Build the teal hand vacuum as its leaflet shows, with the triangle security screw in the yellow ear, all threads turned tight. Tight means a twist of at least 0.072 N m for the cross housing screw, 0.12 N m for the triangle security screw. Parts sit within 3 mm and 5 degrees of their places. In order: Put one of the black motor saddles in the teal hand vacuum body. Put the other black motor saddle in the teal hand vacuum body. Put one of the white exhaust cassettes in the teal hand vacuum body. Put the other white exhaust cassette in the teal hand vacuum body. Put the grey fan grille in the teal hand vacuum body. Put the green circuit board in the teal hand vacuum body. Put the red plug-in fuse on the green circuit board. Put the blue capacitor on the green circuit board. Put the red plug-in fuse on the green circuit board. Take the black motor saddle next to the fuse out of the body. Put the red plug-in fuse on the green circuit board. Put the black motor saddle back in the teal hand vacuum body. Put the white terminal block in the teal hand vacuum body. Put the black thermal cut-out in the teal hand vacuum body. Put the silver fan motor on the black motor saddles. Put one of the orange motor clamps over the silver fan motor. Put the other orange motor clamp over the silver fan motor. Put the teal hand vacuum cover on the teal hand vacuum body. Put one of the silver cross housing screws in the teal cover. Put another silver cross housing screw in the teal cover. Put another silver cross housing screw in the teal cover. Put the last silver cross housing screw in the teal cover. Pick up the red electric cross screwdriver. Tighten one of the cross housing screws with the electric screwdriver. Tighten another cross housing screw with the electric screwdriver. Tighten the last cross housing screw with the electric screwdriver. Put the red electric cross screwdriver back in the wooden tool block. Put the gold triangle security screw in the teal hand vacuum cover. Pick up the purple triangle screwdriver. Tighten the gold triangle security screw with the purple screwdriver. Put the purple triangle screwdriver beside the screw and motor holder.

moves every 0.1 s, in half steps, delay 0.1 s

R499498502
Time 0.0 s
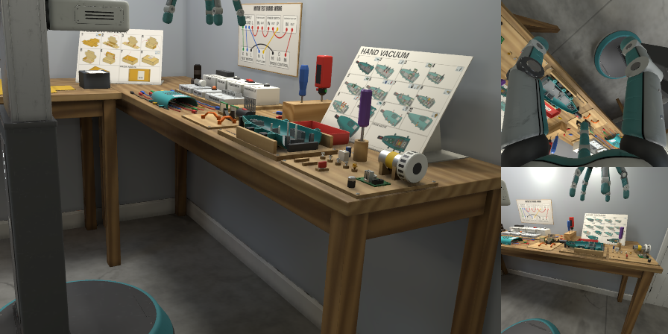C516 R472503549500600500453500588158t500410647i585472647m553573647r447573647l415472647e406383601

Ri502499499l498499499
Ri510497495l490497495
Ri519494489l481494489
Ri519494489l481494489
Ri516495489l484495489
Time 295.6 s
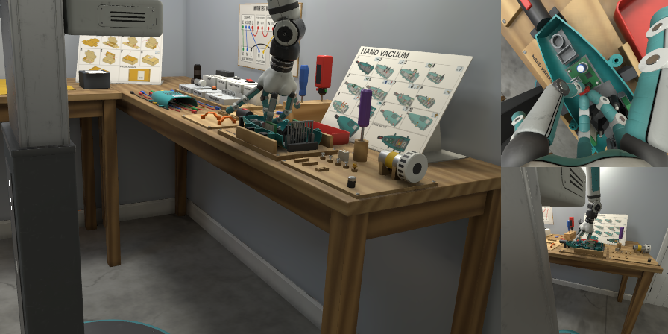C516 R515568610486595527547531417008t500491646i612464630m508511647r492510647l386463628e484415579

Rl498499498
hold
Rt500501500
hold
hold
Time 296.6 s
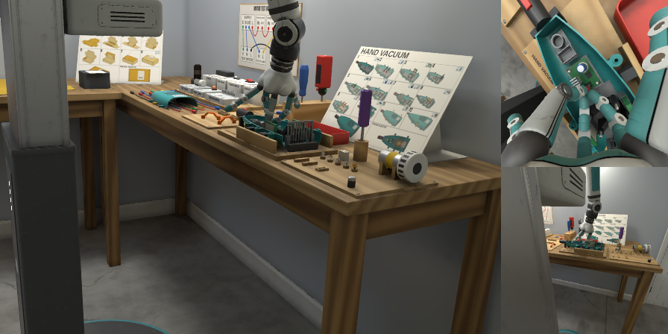C516 R515568610486595527547531417004t500495645i612463629m508510647r493510647l384462626e484415579

Rt500501500
hold
hold
hold
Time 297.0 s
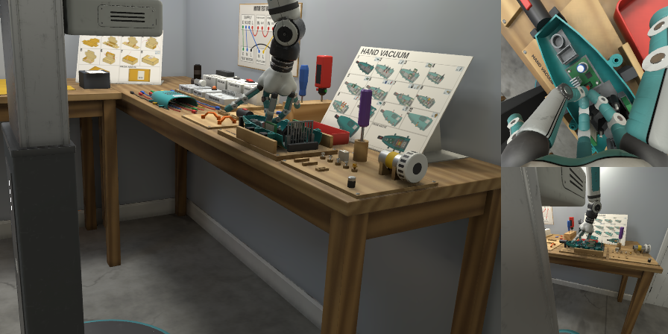C516 R515568610486595527547531417002t500496645i612463629m507509647r493509647l384462626e484415579

hold
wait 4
R498500499
R499502497
R499504497
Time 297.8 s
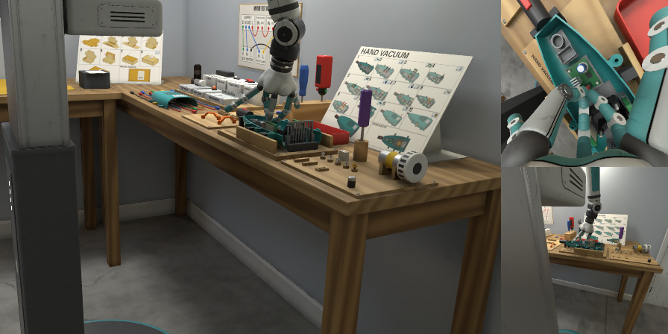C516 R515568610486595527547531417002t500496645i612463629m507509647r493509647l384462626e485415579

R499504497
R498504499
R498504499t500500499
hold
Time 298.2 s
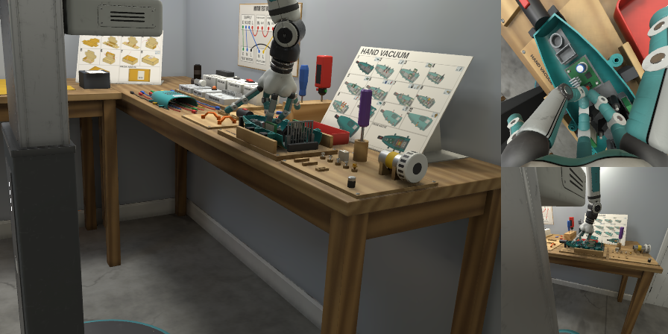C516 R515569610486595527547531417002t500496644i612463629m507509647r493509647l384462626e485416579

Rt500499500
hold
Rt500499501
Rt500500502
R498504499
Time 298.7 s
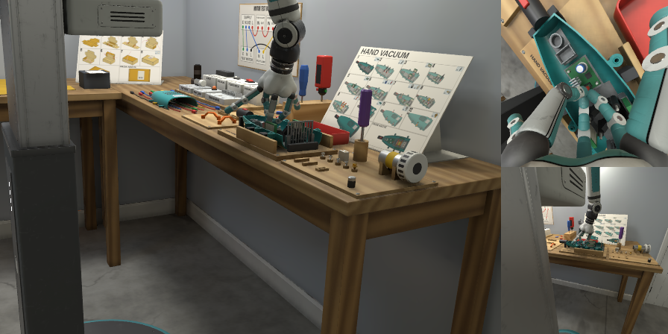C516 R515569610486595527547531417002t500495644i612463629m507509647r493508647l384462626e485416579

R498508499t500500503
R497512498t500498502
R497514498t500497502
Rt500495502
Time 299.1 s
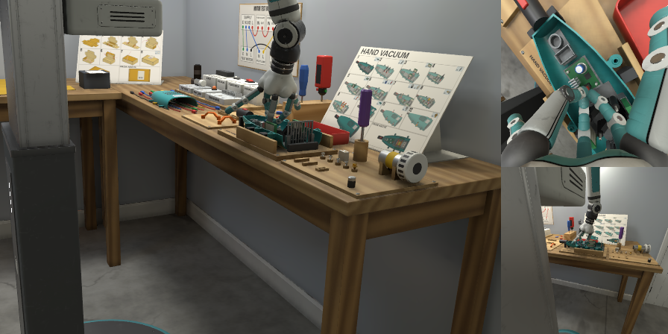C516 R516569610486595528547531417002t500497645i612463629m507509647r493509648l384462626e485417579

Rt500493501
Rt500492501
Rt500492501
Rt500494502
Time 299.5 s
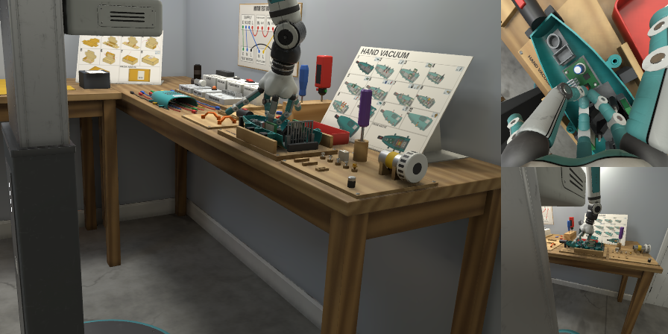C516 R516570610486595528547531417004t500493644i612463629m507509647r493508647l384462626e486417579

Rt500499502
hold
hold
R495504497
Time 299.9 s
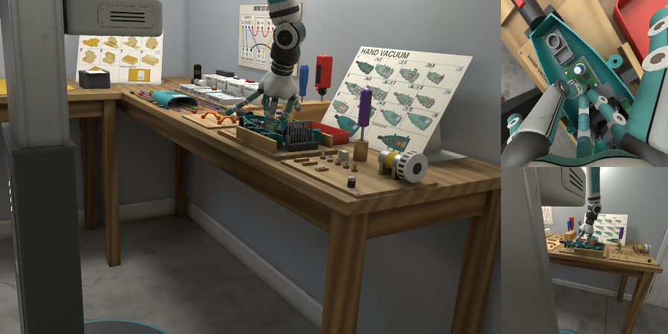C516 R516570610486595528547531417005t500491646i612463629m507509647r493508647l384462626e486417579

R494502494
R494500494
R496500495
R496498495
R497496498t500499501
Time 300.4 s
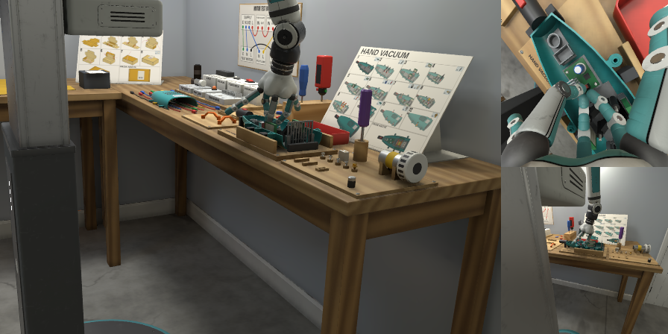C516 R516570610486595528547531417005t500491646i612463629m507509647r493508647l384462626e485416579

R497496498
Rt500499501
Rt500499501
hold
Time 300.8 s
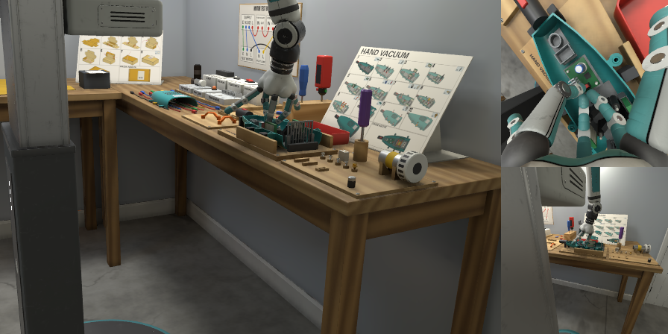C516 R515569610486595527547531417006t500490647i612463629m507509647r493508647l384462626e485416579

Rt500499501
hold
Rt500499501
R499500497
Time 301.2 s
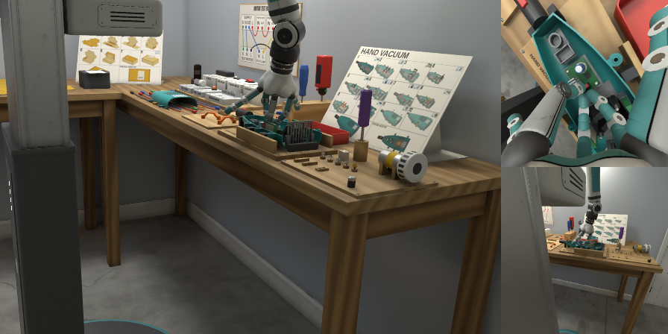C516 R515569610486595527547531417006t500489648i612463629m507509647r493508647l384462626e485416579

Rt500499501
R499502494t500499501
Rt500499501
R497502493t500499501
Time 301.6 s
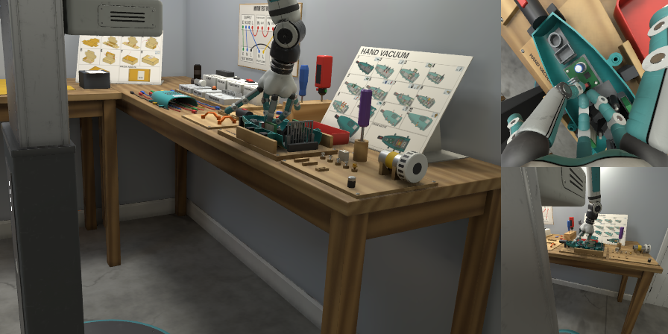C516 R515569609486595527547531417007t500488649i612463629m507509647r493508647l384462626e485416579

Rt500499501
hold
Rt500499501
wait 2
R498502496
R498500496
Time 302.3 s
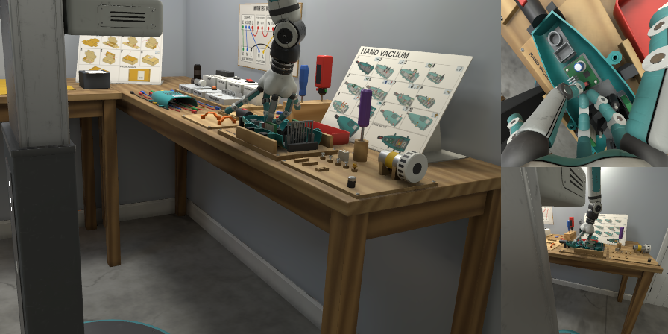C516 R516569609486595528547531417008t500487650i612463629m507509647r493508647l384462626e485416578

R497500498
R498498499
R498496499t500499501
hold
Rt500499501
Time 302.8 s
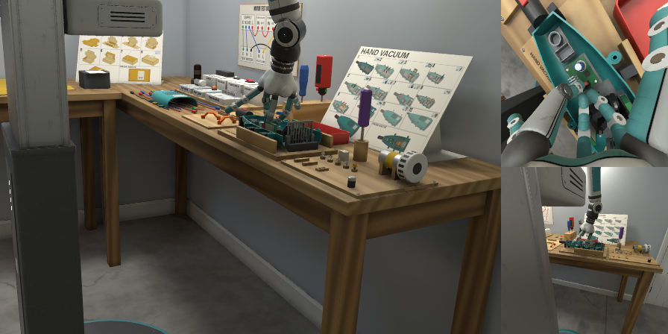C516 R515568609486595527547531417008t500486651i612463629m507509647r493508647l384462626e485416578

R499498497
Rt500499501
Rt500499501
R498498499t500499501
R498496499
R498496499t500499500
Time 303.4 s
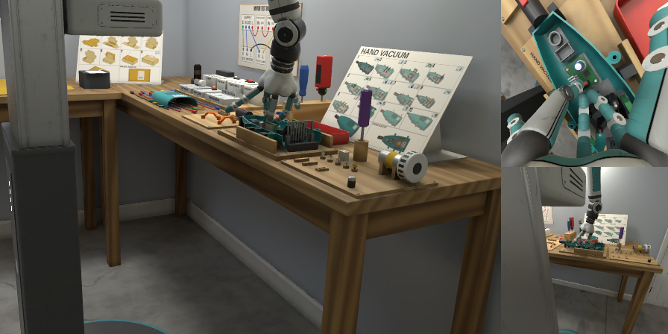C516 R516568609486595527547531417009t500485652i612463629m507509647r493508647l384462626e485415578

R498494499t500499500
R498492499
R498490499
R498490499
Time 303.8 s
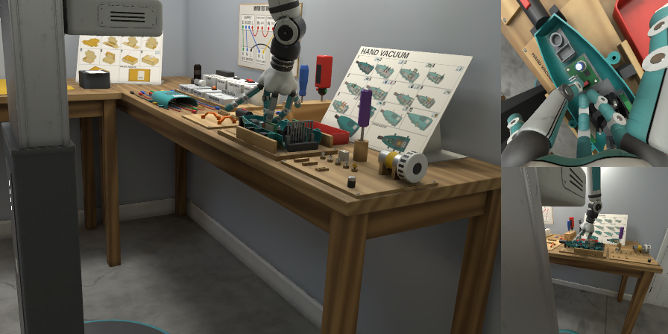C516 R515567609486595527547531417010t500484652i612463629m507509647r493508647l384462626e484414578

hold
hold
hold
R498494499499494497500t500512494i501500500m497496499r504497499l503501503
R497492501499488494500m496494502r505495502
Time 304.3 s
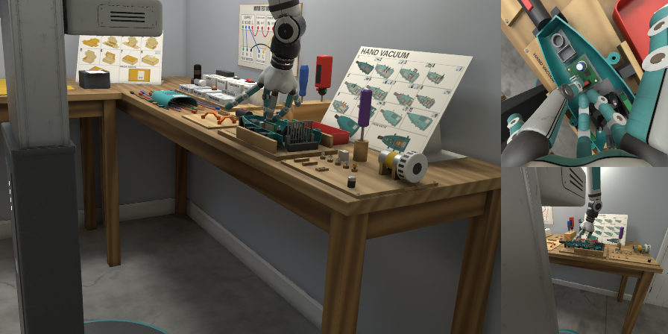C516 R515566609486595527548531418009t500484652i612463629m507509647r493508647l384462626e483413578

R497494501498478492500m495494502r505495502l503501503
R499496502496468488500t500508496i499500501m494494498r506494498l502501502
R498498503494456487500t500515490i496501504m490488487r510488487l504502504
R497498505493448484500t500517489i494502505m489487486r511488486l506502505
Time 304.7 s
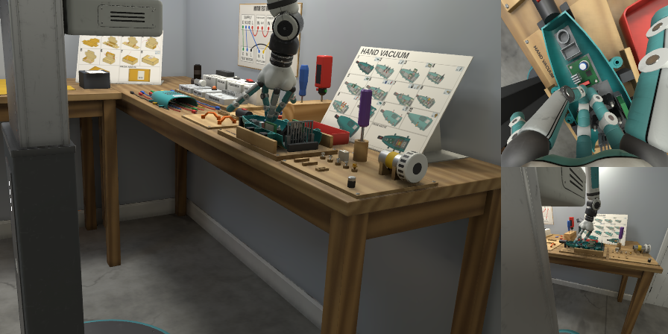C516 R515565610488597522565525428000t500495647i613463629m506505651r494505651l387463629e482412580

R497498505492440483500t500512493i494502505m492492489r509492490l506502505
R498496503491436485500t500507496i494502505m494494493r507494494l506502505
R500496504490436486500t500500499i494502505m497497496r504497497l506502505
R498498503491440488500t500499500i494502505l506502505
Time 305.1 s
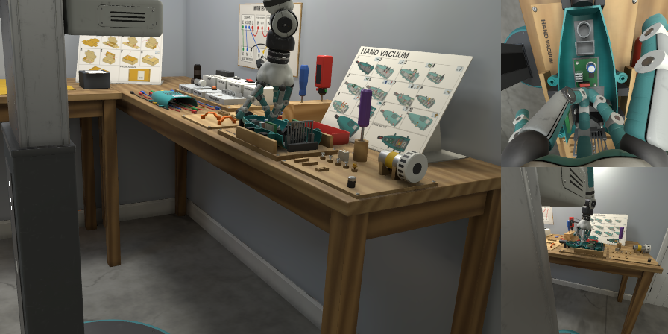C516 R515565611492599511593512464000t500499645i606465635m507508649r494508648l394466635e479411585

R498498503492446490500i494502504l506502504
R498498503491454495500i498501501m496496497r504496497l503501502
R499498502493462496500l501500500
R497498501493468496500i500500499
